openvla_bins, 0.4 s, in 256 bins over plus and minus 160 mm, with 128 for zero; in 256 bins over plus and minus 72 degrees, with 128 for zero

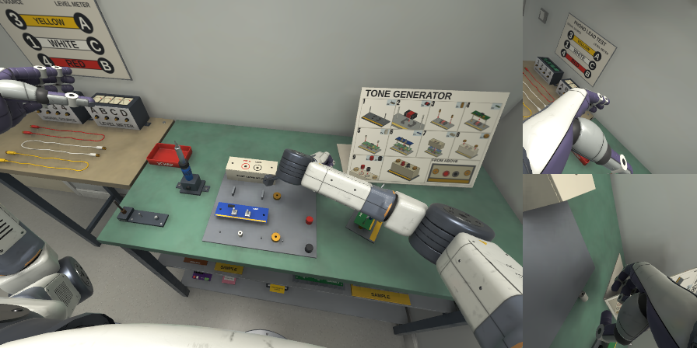R 203 17 698, 64 56 53, 13 -76 64, 21, tips 17 22 106, 17 72 107, 6 43 74, -10 40 66, -21 39 60. L -335 -156 392, 67 -29 68, 69 59 -42, 96, tips 15 12 123, 21 -106 124, 4 -106 125, -13 -107 122, -28 -104 102. Base. Camera 1446, 0 -65 -76

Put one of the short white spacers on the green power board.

128 132 133 128 128 128 36 128 132 128 128 124 128 128 128 128 128 128 128 128 128 128 128 128 128 128 128 128 255 128 128 128 128 128 128 128 128 128 128 128 128 128 128 128 128 128 128
